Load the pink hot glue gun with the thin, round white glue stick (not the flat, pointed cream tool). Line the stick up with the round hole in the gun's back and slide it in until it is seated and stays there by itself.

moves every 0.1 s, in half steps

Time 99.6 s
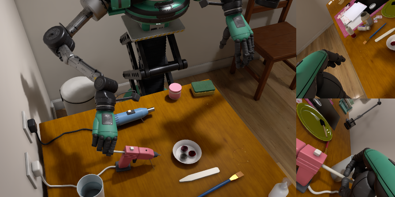C545 R468693378480592465527471408000t517536606i519553608m506543570r490541562l479540556e414655481 L573648449500600500464500593096t515512623i521394624m504394625r487393622l472396602e624629526

hold
hold
R506502501500500498500
R514504502
R522508503500498498500
R524508504
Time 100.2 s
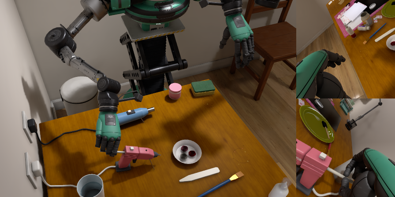C545 R472694378482592465527471408000t517536606i519553608m506543570r490541562l479540556e415656480 L573648449500600500464500593096t515512623i521394624m504394625r487393622l472396602e624629526

R523510506
R523508506
R519508505
R516506502
R512504502
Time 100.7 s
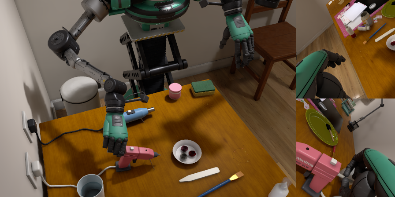C545 R477696379482592465527471408000t517536606i519553608m506543570r490541562l479540556e418659479 L573648449500600500464500593096t515512623i521394624m504394625r487393622l472396602e624629526

R508502501
R504500501
hold
hold
hold
Rt500501500i500499499
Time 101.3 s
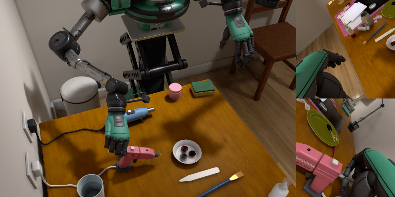C545 R477696379482592465527471408000t517536606i519553608m506543570r490541562l479540556e418659479 L573648449500600500464500593096t515512623i521394624m504394625r487393622l472396602e624629526

Rt500499500i500499500
Ri500501500
Rt500498500i500502500
Rt500498500i500503500
Rt500493501i499509500m500500502r500500502l500500501
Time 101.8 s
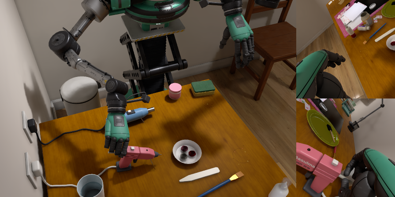C545 R477696379482592465527471408000t517534607i519556608m506543570r490541562l479540556e418659479 L573648449500600500464500593096t515512623i521394624m504394625r487393622l472396602e624629526

Rt499490500i498513499l500500502
Rt500492500m500500502r500499503
Rt500497500i499506500m500500502r500500502
Rm500500503r500500502l500500501
R501480506m500500502r500500501e494486499
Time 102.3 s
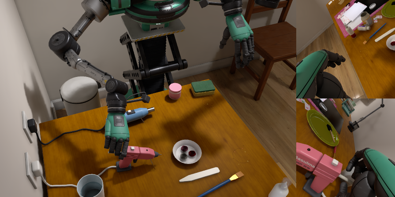C545 R477696379482592465527471408014t517526607i517568608m506543574r490541565l478540558e418659479 L573648449500600500464500593096t515512623i521394624m504394625r487393622l472396602e624629526

R504446515t500500499l500499501e488476498
R503414519e484470496
R501408518e487472494
R497414510
R495432505
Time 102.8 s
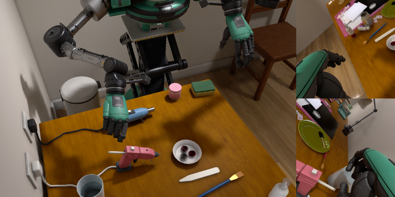C545 R477676383482592465527470408014t517526606i517568608m506543574r490540566l478539559e415653478 L573648449500600500464500593096t515512623i521394624m504394625r487393622l472396602e624629526

R495458503
R498482502
hold
hold
hold
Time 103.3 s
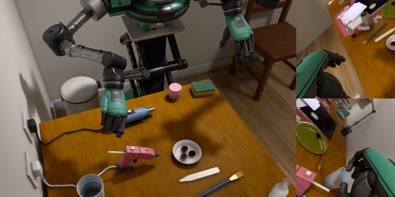C545 R477673383482592465527471408014t517526606i517568608m506543574r490540566l478539559e415651477 L573648449500600500464500593096t515512623i521394624m504394625r487393622l472396602e624629526

hold
hold
hold
hold
hold
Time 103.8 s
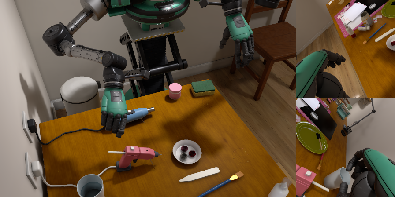C545 R477673383482592465527471408014t517526606i517568608m506543574r490540566l478539559e415651477 L573648449500600500464500593096t515512623i521394624m504394625r487393622l472396602e624629526

done
